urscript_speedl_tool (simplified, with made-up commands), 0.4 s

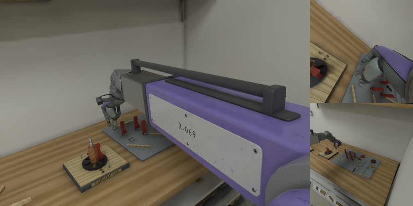R -198 391 772, 0 100 -1, -61 0 79, 7, tips 15 29 122, 15 66 123, 7 36 87, -9 31 79, -18 32 70. Base. Camera 498, -3 37 93, 100 7 0

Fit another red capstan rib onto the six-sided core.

speedl(in_tool([-0.150, 0.098, 0.012, 0.00, -0.02, 0.02]), a=5)
rq_move(237)
set_thumb([0.000, 0.000, 0.000])
set_index([0.000, 0.000, 0.000])
set_middle([0.000, 0.000, 0.000])
set_ring([0.000, 0.000, 0.000])
set_little([0.000, 0.000, 0.000])
set_base([0.000, 0.000, 0.000])
